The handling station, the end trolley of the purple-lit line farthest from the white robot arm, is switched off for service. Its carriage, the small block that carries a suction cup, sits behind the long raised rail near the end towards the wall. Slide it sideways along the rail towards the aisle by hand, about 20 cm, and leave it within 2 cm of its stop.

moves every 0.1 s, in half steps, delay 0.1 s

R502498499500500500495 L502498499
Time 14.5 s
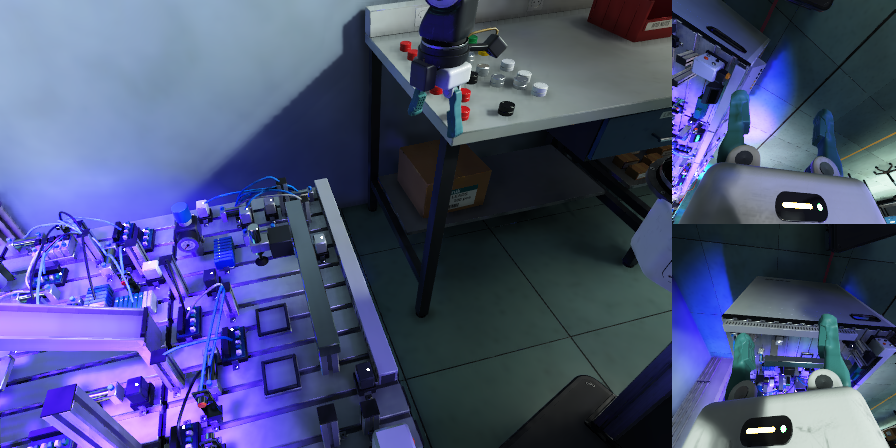C543 R533583395500600500556500417072e584485356 L553578263500600500556500417072e622488266

R494500495499502503500
R482502489499504504500
R460506479496506508500
R438510469495510512500
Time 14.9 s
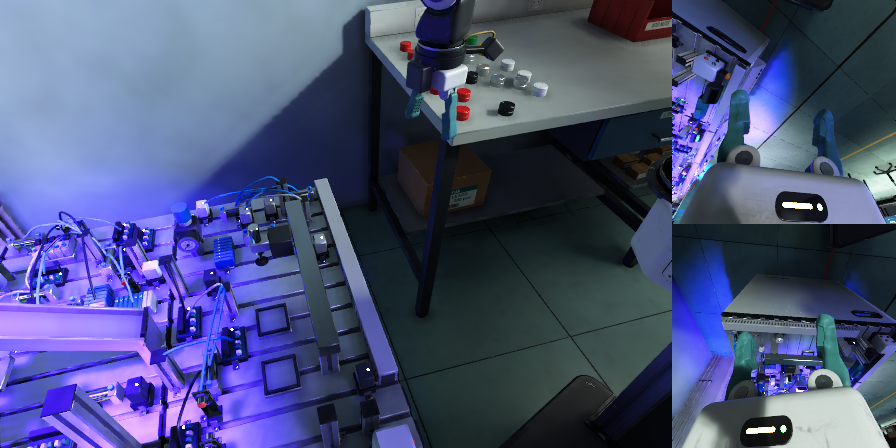C543 R531583394498600499554500416067e584485356 L553578263500600500556500417072e622488266

R418516461493512517500
R408520455493514519500
R402522453491516519500
R399524452492518521500
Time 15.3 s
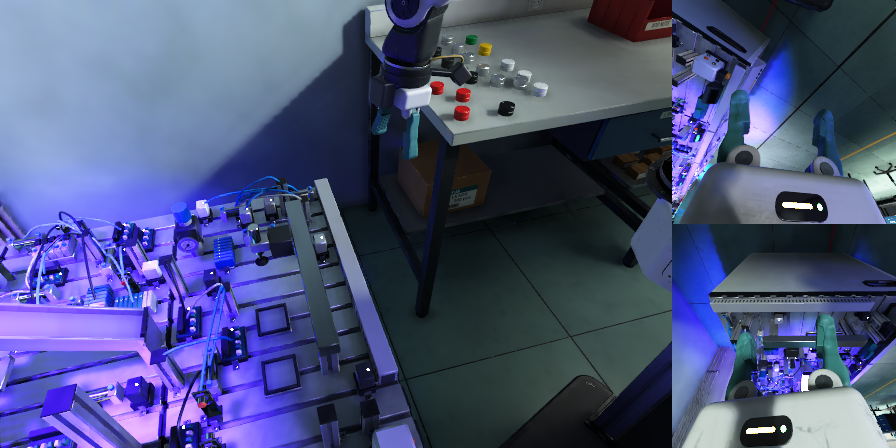C543 R514587387488599495547502412067e577488358 L553578263500600500556500417072e622488266

R399526452492518521500
R399530452492516521500
R402534455492516521500
R405538458492516521500
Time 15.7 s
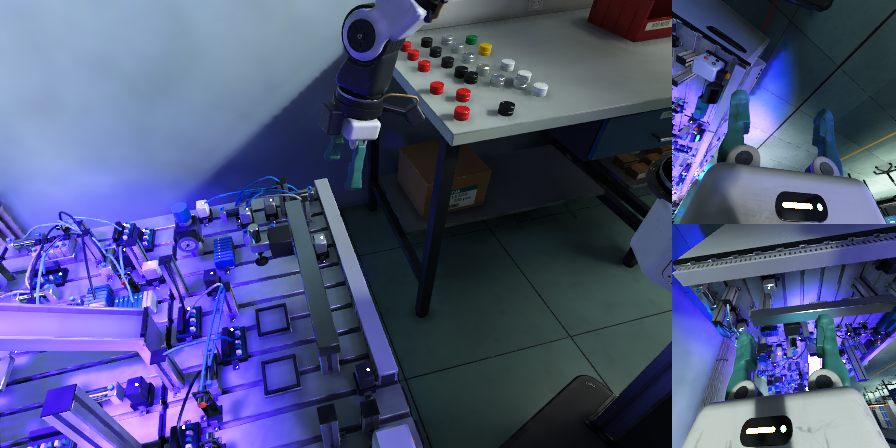C543 R494593377475596492536502407067e567494360 L553578263500600500556500417072e622488266

R415542464491516519500
R429546468493514519500
R449542478495512516500
R469532487497508511500
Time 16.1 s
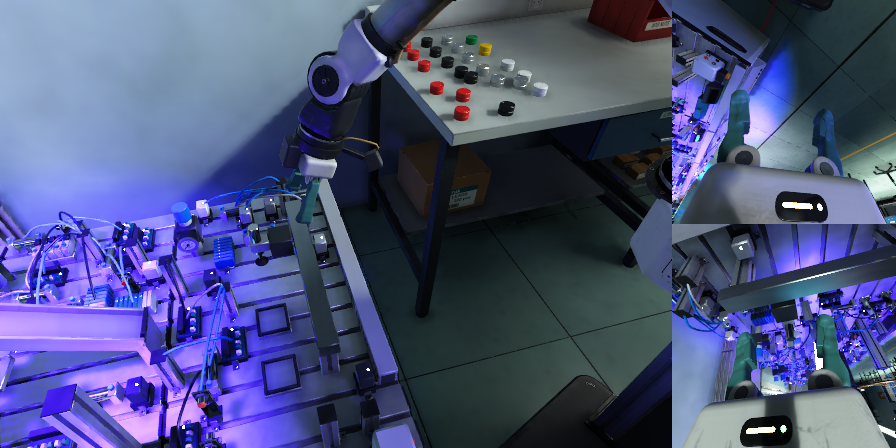C543 R477602370463592490527500404067e556502361 L553578263500600500556500417072e622488266

R486516496498504507500
R497506497
hold
hold
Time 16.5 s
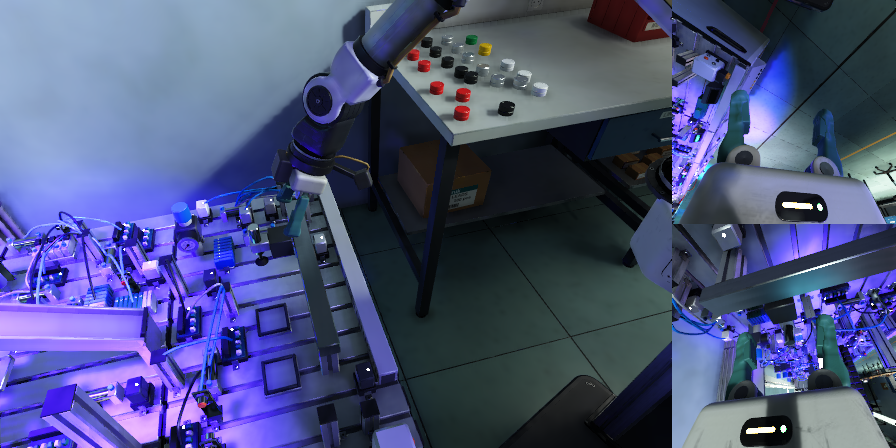C543 R474606369459591490524500403067e553506362 L553578263500600500556500417072e622488266

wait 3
R504496501
R504494501
hold
hold
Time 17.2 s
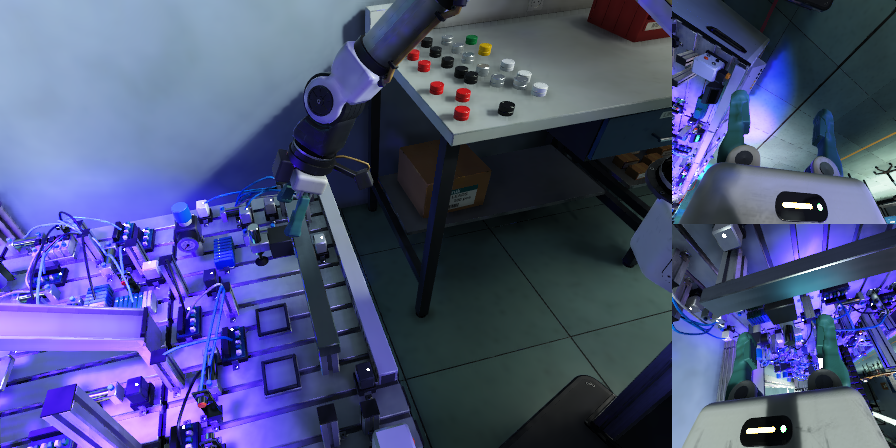C543 R474605370459591490524500403067e554506362 L553578263500600500556500417072e622488266

R501502497
R492518496
R482536495
R474554496
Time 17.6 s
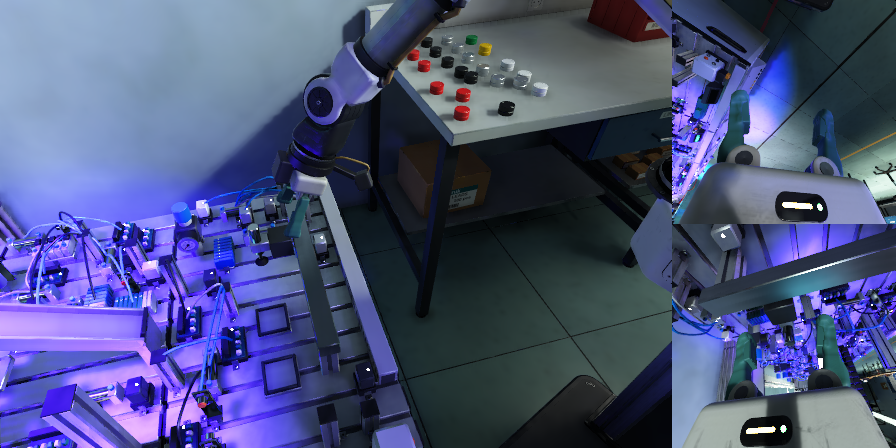C543 R473608369459591490524500403067e551509363 L553578263500600500556500417072e622488266

R471562494
R475554493
R484536495
R495516497
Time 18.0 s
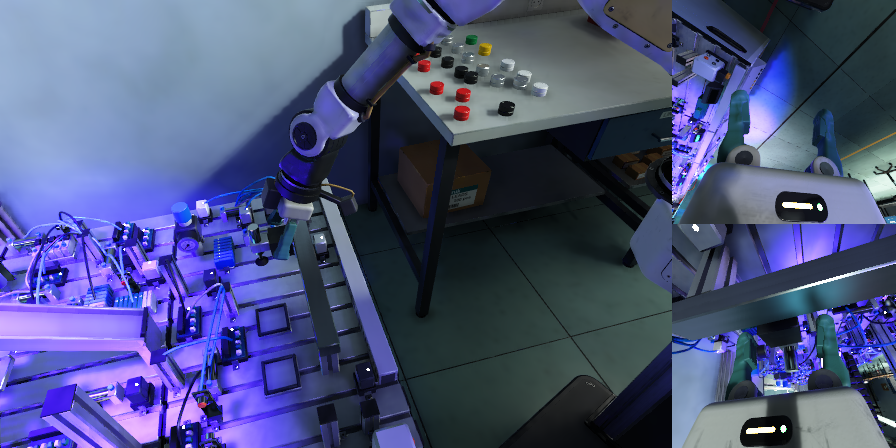C543 R468618368459591490524500403067e546517363 L553578263500600500556500417072e622488266

hold
R502498499
R502498499500500500460
R502498499500500500460
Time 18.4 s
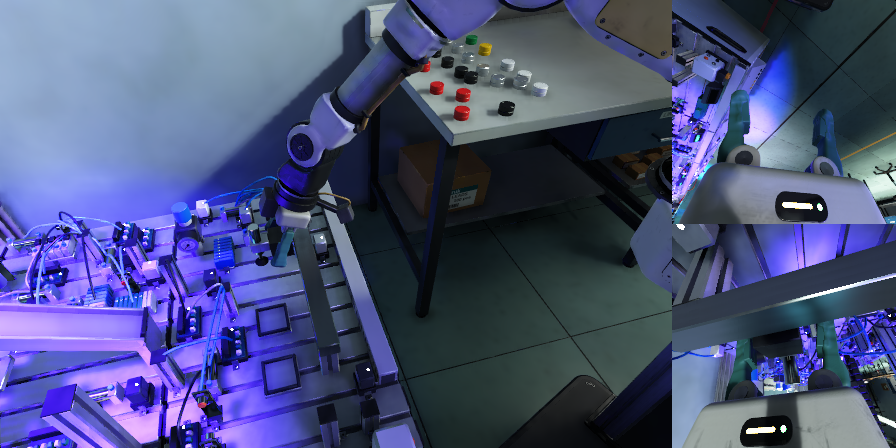C543 R467621368459591490524500403067e545519363 L553578263500600500556500417072e622488266

R502498499500500500460
R502496499
R504496499501500502460
R504496499501500502460
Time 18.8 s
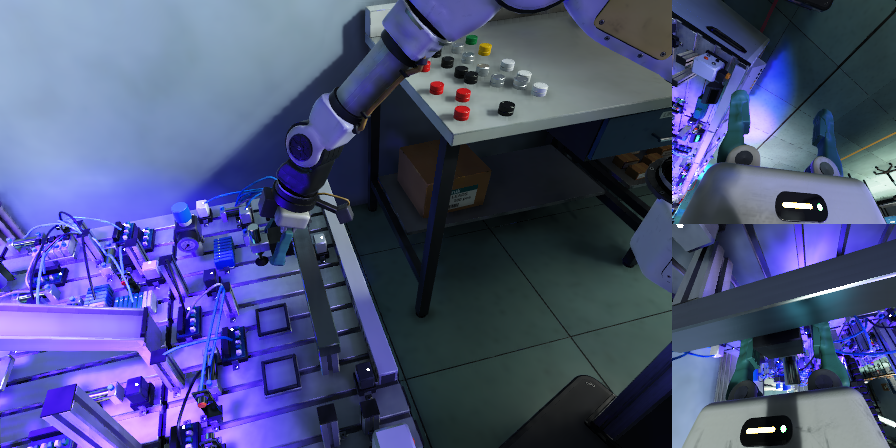C543 R467621368459591490524500403038e545520363 L553578263500600500556500417072e622488266

R504496499500500500490
R504496499500500500490
R504496499500500500490
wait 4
R506496486
R510496472
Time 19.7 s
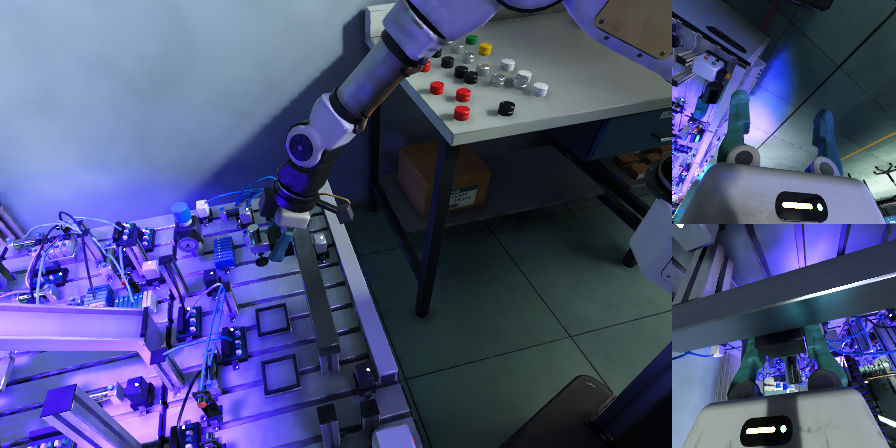C543 R467621368459591490524500403038e545519363 L553578263500600500556500417072e622488266

R515496447
R520496429
R524496415
R524496409
